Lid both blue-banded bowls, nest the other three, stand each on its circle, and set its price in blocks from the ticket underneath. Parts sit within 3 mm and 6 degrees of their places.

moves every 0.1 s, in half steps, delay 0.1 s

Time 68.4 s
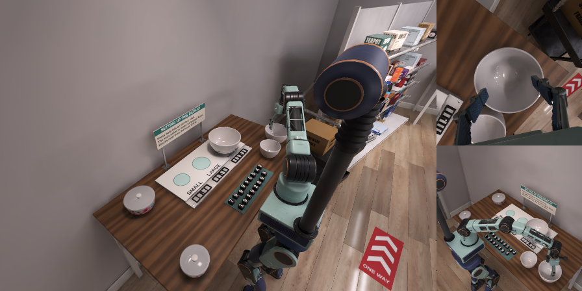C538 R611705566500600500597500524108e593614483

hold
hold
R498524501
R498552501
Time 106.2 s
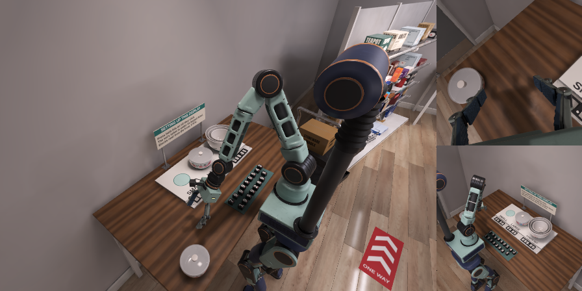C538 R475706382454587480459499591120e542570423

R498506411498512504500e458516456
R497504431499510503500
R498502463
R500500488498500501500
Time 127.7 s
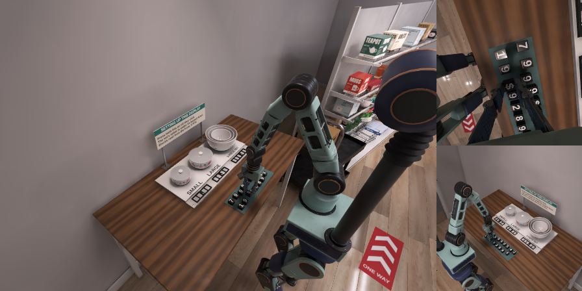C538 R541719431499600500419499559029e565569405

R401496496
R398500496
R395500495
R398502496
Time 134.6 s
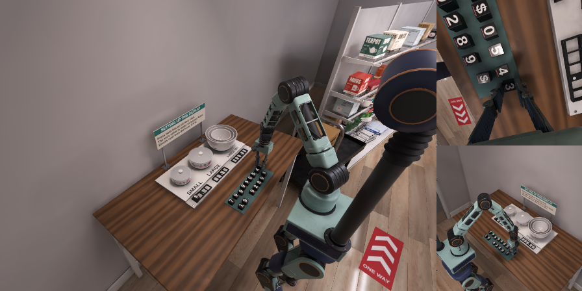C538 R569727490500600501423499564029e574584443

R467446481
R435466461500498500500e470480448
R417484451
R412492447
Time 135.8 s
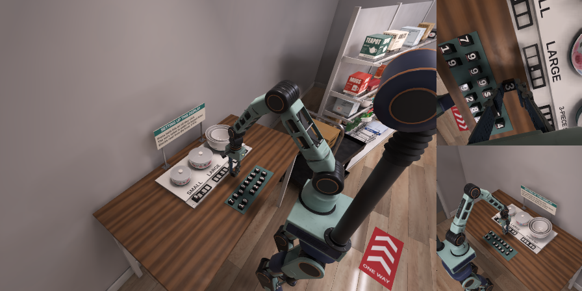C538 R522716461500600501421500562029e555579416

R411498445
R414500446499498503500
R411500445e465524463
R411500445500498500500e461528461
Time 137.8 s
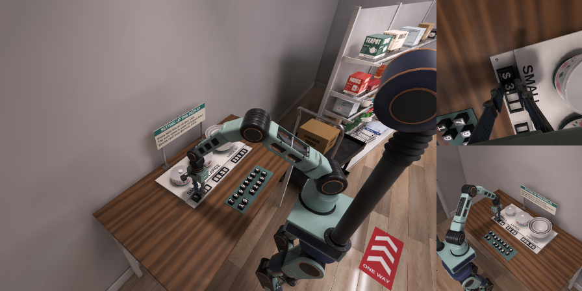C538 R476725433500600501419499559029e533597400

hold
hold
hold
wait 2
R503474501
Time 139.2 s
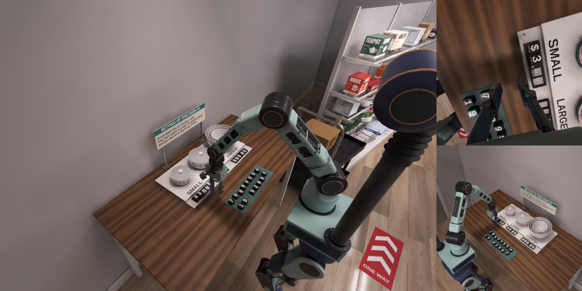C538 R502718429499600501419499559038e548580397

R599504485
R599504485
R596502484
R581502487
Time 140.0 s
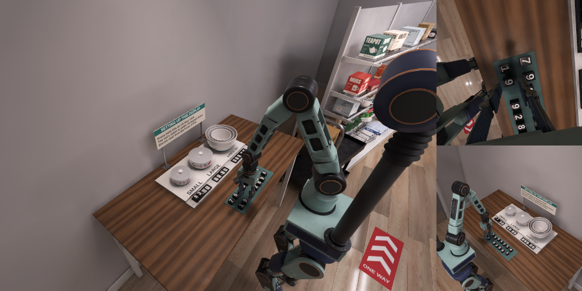C538 R538719423499600500419499558041e565569401

hold
R498516501
R499530498
R498534501
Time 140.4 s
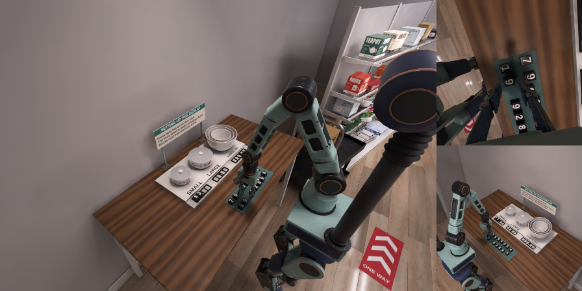C538 R538721423500600500419500558041e563570402

R500530500500500500484
R500520500
R500508500
hold
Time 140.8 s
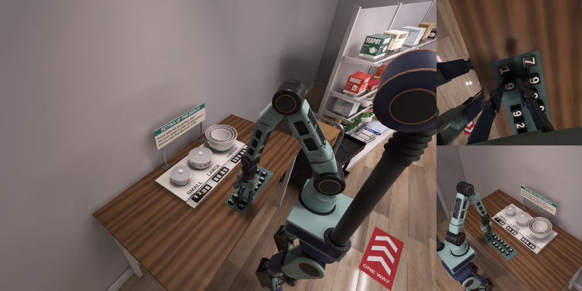C538 R538727423500600500419500558030e558574406

hold
R500474500500500500495e515484474
R492450503e532470456
R467448511e521480463
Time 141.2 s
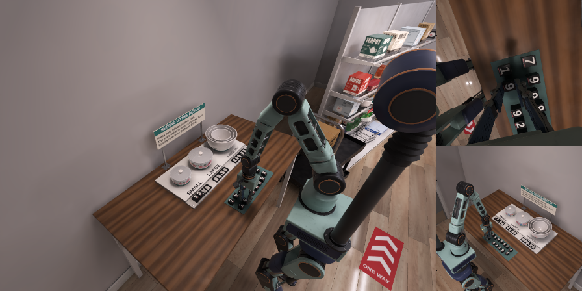C538 R538725423500600500419500558029e559572404

R438462522e498498478
R416480527
R408492530
R403496530
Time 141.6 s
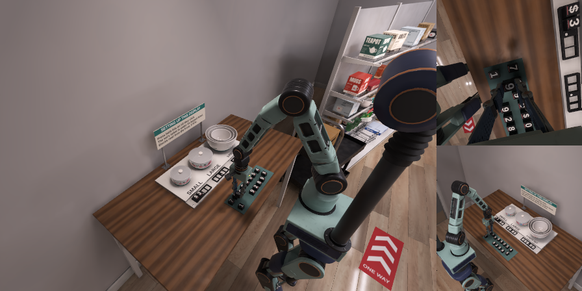C538 R526716427500600500419500558029e560571398

R404498532
R404498532
R404498532501502502500
R403500530
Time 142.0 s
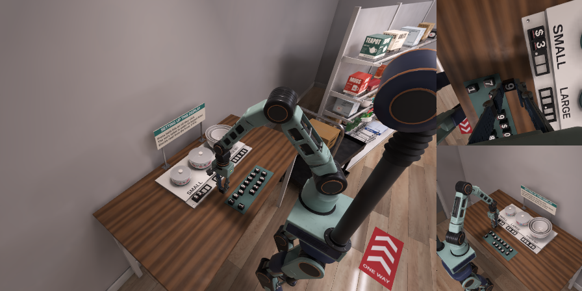C538 R505716434501600500419501558029e550579400

R407504528e453548508
R425512524e459546507
R447518517
R475512509
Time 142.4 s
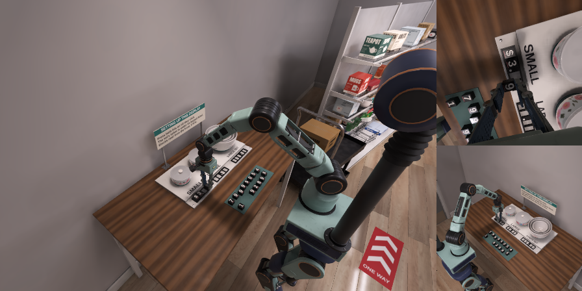C538 R485717440501600500419501559029e539590402

R492504503
hold
hold
R500516500
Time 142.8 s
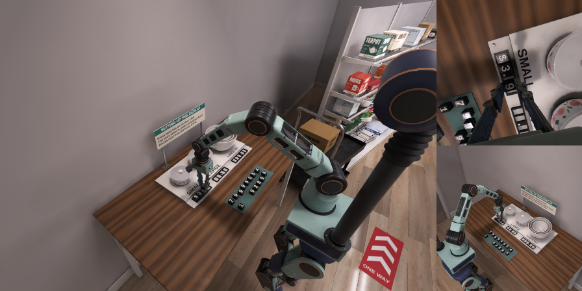C538 R482718441500600501419500559029e537592403

R500532500
R500536500
R500526500
R500512500
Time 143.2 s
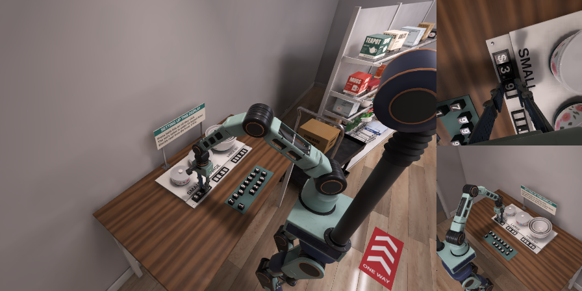C538 R482724441500600501419500559029e535595404

R500504500500500500510
R500504500500500500509
hold
R498502501
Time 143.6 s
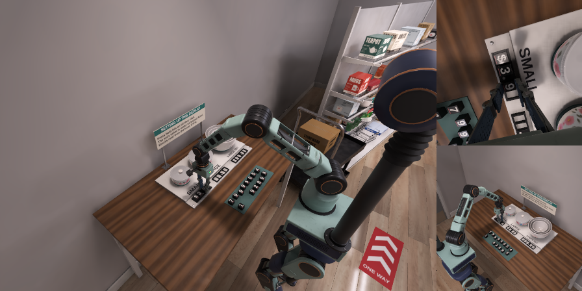C538 R482725441500600501419500559036e535596404

hold
R500500500
hold
hold
hold
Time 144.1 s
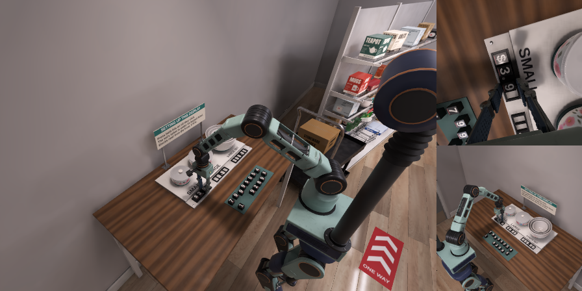C538 R482726441500600501419500559038e535596405

R504470500
R515444498
R552456489
R590486481500498500503e544448487
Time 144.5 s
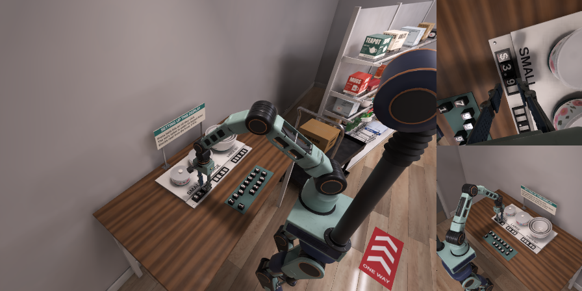C538 R484718440499600501419499559038e538592404

R607500478500498500503
R607502478
R607504478
R604506477
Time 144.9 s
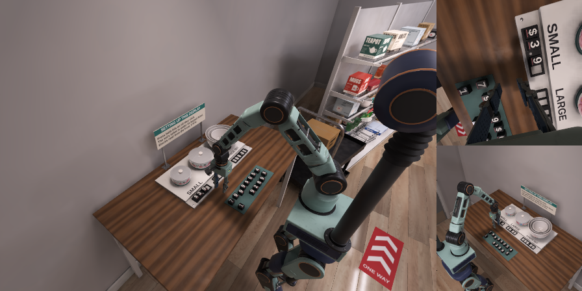C538 R508718436499600501419498558041e549580402

R589506480
R569504485
R536502494
hold
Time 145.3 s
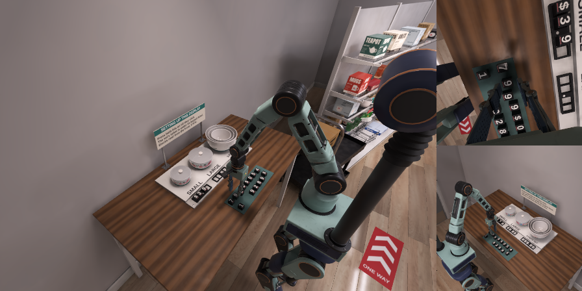C538 R525719432499600501419499558041e558573403

R500502500
hold
R500502500
R500516500
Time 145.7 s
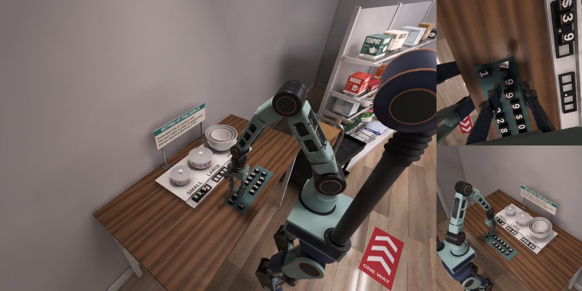C538 R526719432500600501419499558041e558573403

R500530500
R500534500500502500500
R500530500500502500484
R502520499
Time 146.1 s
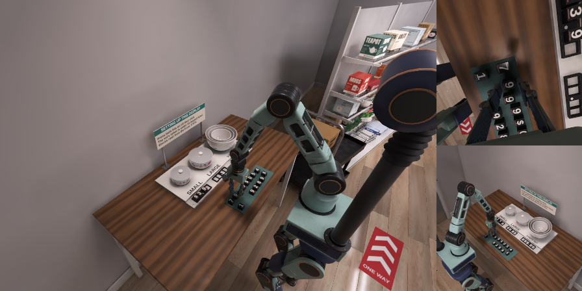C538 R526726432500600501419500559041e554576405

R500508500
R500502500
hold
hold
R500502500500500500496
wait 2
R500470500e515482479
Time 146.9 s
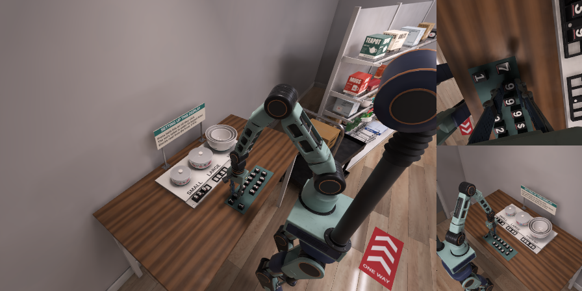C538 R526727432500600501419500559029e553578407

R493440504e530468465
R460444516e513484473
R424468529
R400484537
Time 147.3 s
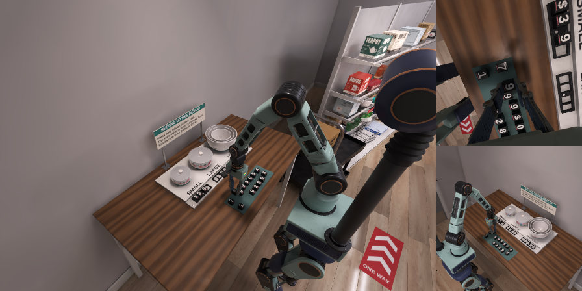C538 R522718433499600501419499559029e556574402

R397492539
R399498538
R400502537
R416512532
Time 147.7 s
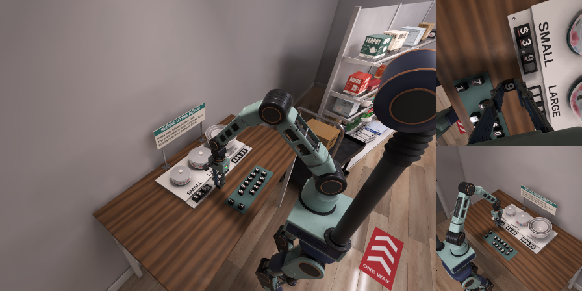C538 R500716442501600500419501559029e546582404

R439518524e464542511
R468514513
hold
hold
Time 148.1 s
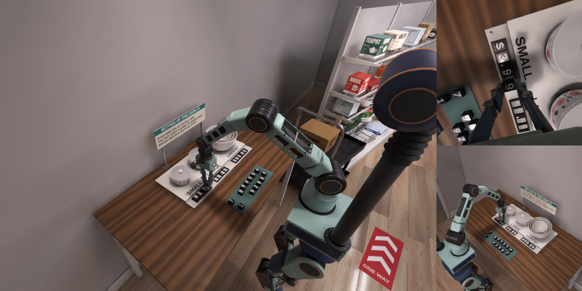C538 R486718447501600500419500559029e538592406

hold
R500516500
R500532500
R500534500
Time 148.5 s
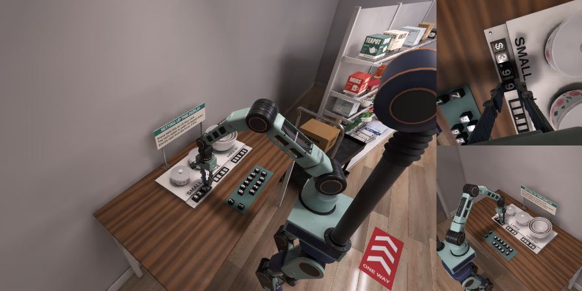C538 R486719447500600501419500559029e538592406

R499524498
R499514498
R500506500500500500510
R500502500500500500509
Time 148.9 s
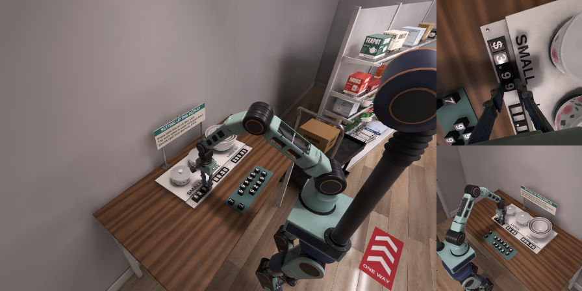C538 R486725447500600501419500559029e536595408

R500504500
hold
hold
hold
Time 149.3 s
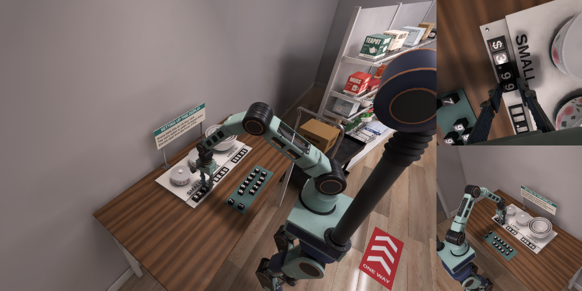C538 R486726447500600501419500559038e536595408

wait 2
R506470501
R519446504
R556458510
R592486515
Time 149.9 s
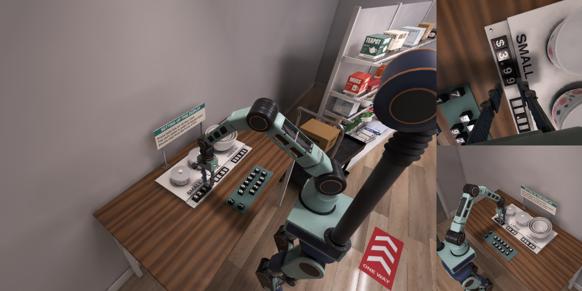C538 R489718447500600501419499559038e539591407

R609498519e547458511
R609500516500500500503
R612502517
R611504518
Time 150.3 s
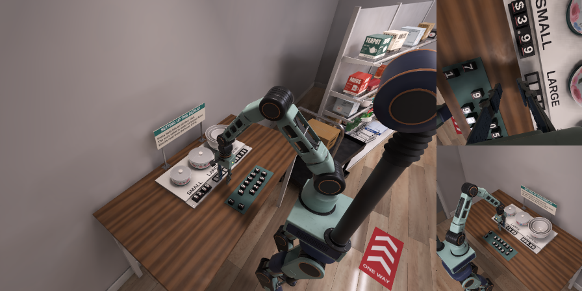C538 R513718451499600501419499559041e550581410

R608506517
R607506515
R591504513
R569502511
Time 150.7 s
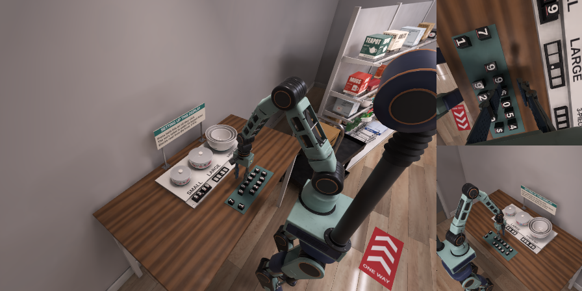C538 R537719455499600501419499559041e561575416

R536502505499498498500
hold
R502500499
R500500500
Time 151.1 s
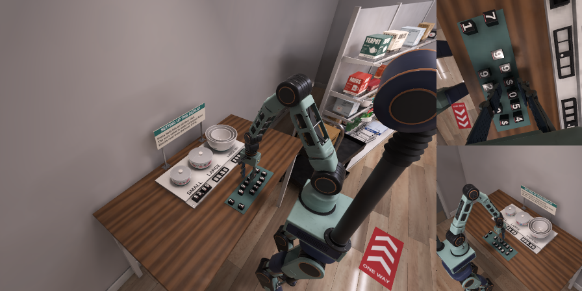C538 R544719456499600501419499558041e566573419

R500502500
R500516500
R500530500
R501534502
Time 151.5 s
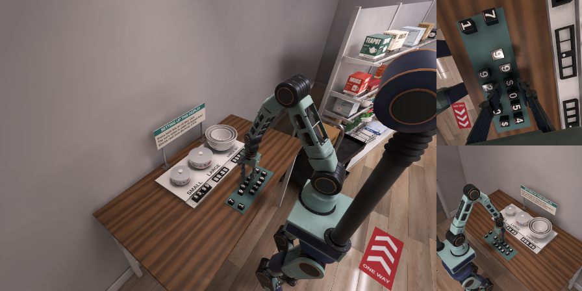C538 R544722456500600501419500558041e565574419

R501530502500500500484e480520517
R500518500
R500508500
R500502500
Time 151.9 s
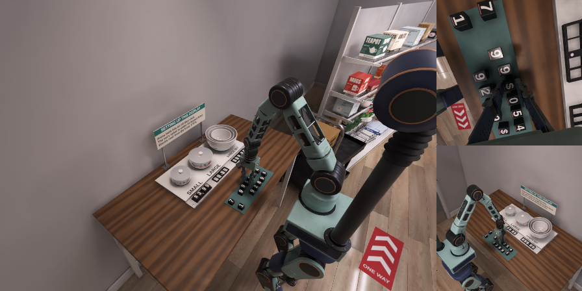C538 R544727456500600501419500558029e561578423

hold
hold
R500502500500500500495
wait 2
R500476500
R494452502
R467448507
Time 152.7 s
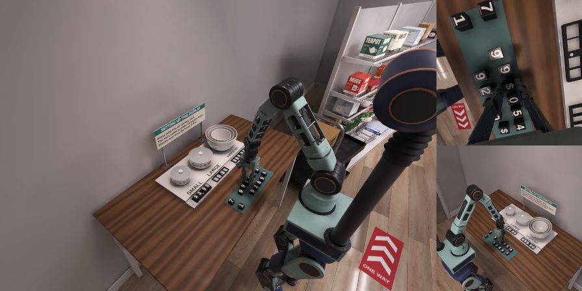C538 R544725456500600501419500558029e562577422

R435460513
R415478516
R408490515
R404496516
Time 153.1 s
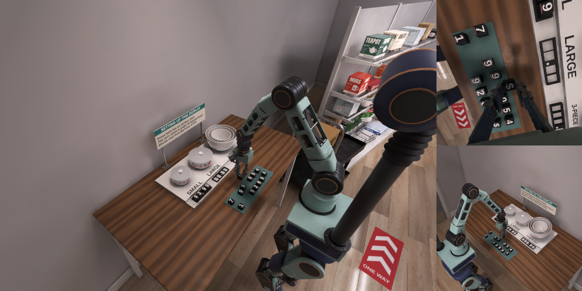C538 R532716458500600500419500558029e560575416

R405498515501502502500e454532494
R405500515e454536494
R409504513
R429512512
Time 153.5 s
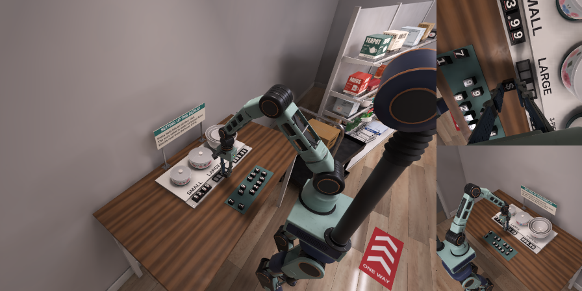C538 R510715462501600501419500559029e549583415

R449518509
R473512505
R492504503
hold
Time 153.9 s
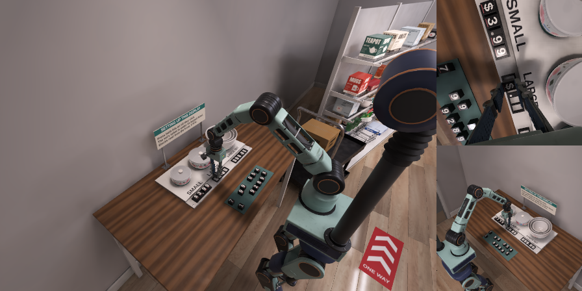C538 R498718463500600501419500559029e543590416

hold
R500516500
R500532500
R500534500
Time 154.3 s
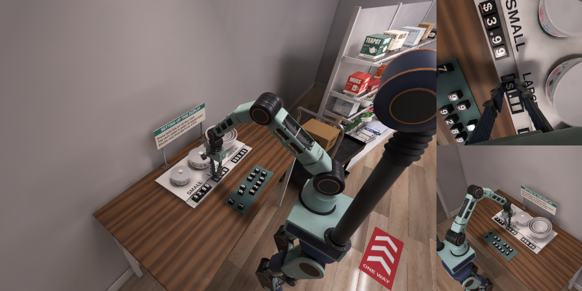C538 R498719463500600501419499559029e543590417

R500526500
R500514500
R500504500500500500510
R500504500500500500509
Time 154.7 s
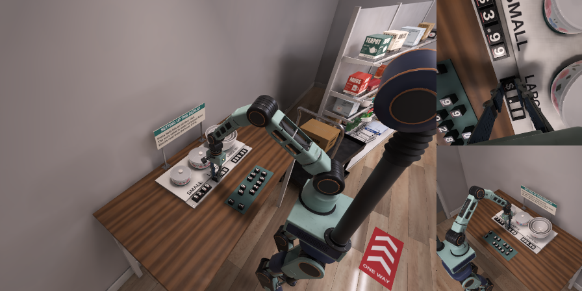C538 R498725464500600501419499559029e541593418

R500506500
hold
hold
hold
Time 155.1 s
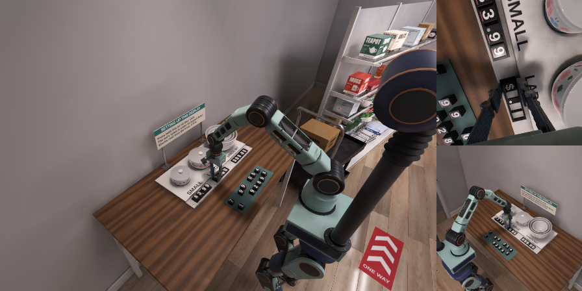C538 R498726464500600501419499559038e541594418

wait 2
R500474500
R501454494
R516458466
R532478435e521458454
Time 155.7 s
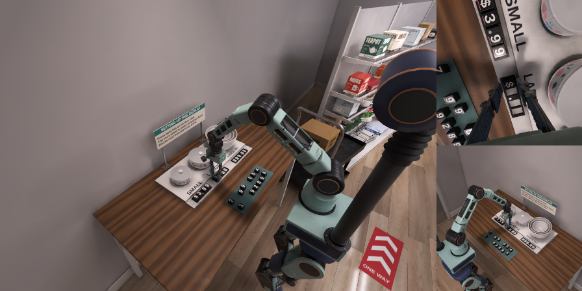C538 R499720463500600501419499559038e543591417

R540492421500502500500
R542500417500502500503
R541504419499502498500
R540504418
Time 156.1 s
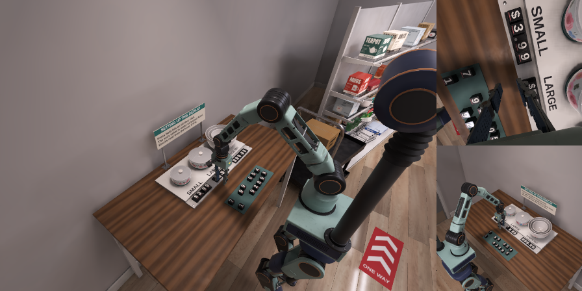C538 R507718447499600501420498560039e549581407

R542504417
R541504419
R532504435499502498500
R524504452
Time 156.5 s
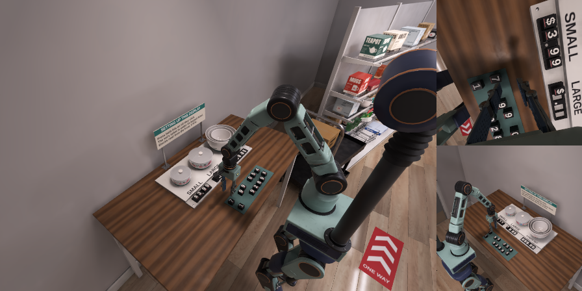C538 R516719429499600501420499560041e554575399

R513502475
hold
R500500500498500501500
hold
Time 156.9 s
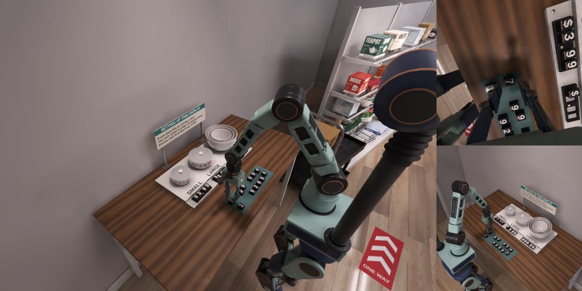C538 R519719422500600501421499561041e555574396

hold
R498516501
R498532501
R498536501e473522505
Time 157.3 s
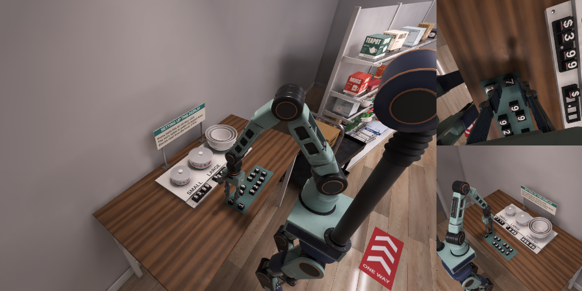C538 R519721422499600500421499561041e555575397

R500530500500500500484e476518503
R500518500e487512506
R500508500
hold
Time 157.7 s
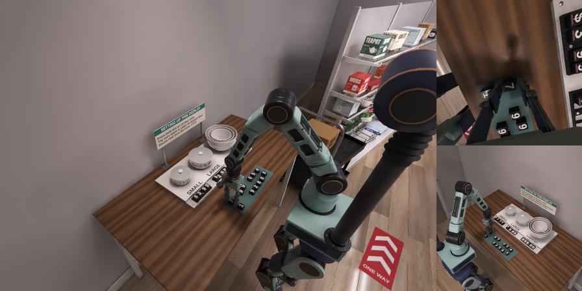C538 R519727422500600500421500561041e550579399

hold
hold
hold
hold
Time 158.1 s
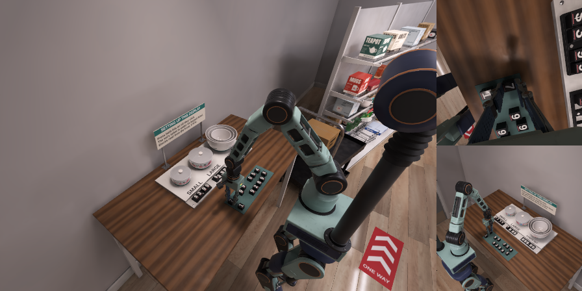C538 R519727422499600500421499561029e550579399

R500500500500500500496
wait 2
R500472500
R497446507
R487446536
R476464567
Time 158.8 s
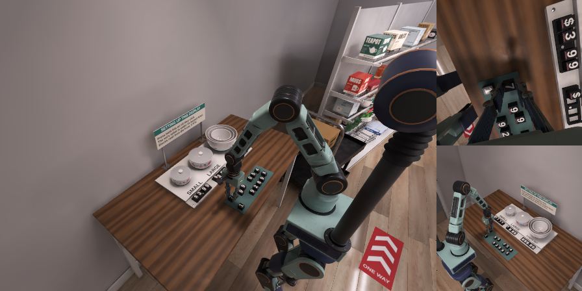C538 R519720424499600500421499561029e554575397

R468480589
R467492594500498500500
R467496594
R466496597e475532542
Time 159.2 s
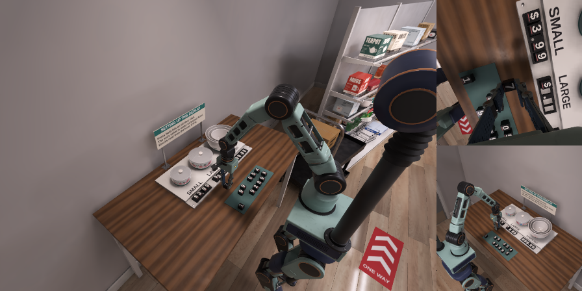C538 R512716443500600500420500560029e553577405

R466500597503498501500e473536540
R465504595e475540547
R474512578e480538543
R481518557e484534534
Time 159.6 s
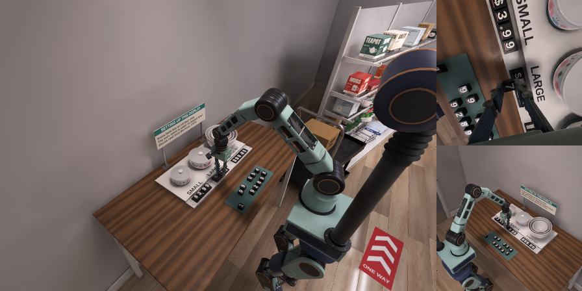C538 R504716464500600500420500559029e547585415

R489512528e492518517
Re498504504
hold
hold
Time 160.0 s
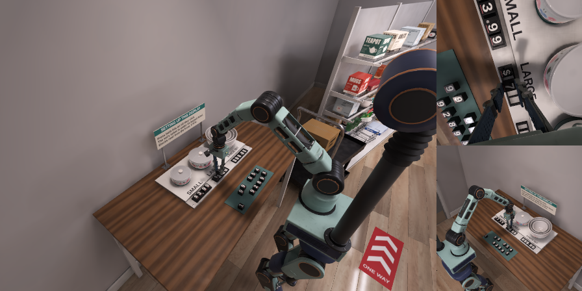C538 R503718469500600501420499559029e545590419

R500518500
R500534500498498501500
R500534500
R500524500500500500500
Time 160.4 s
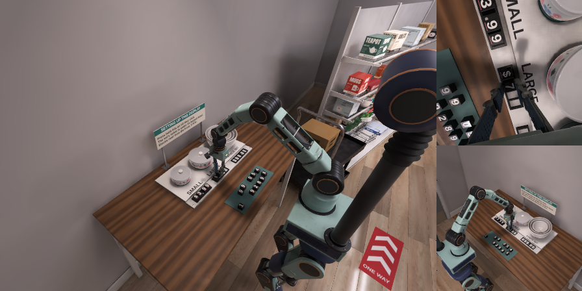C538 R503723469500600500419500559029e544592421

R500514500
R500506500500500500510
R500502500500500500509
hold
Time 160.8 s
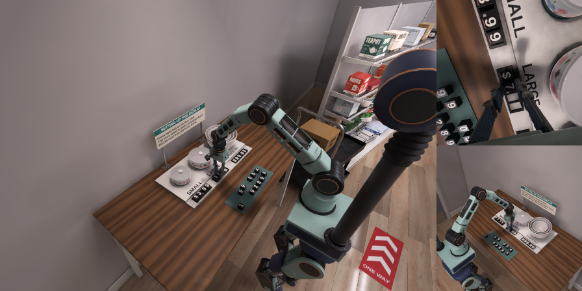C538 R503725469500600500419500559032e543594422

hold
R500500500
hold
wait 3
R503472498
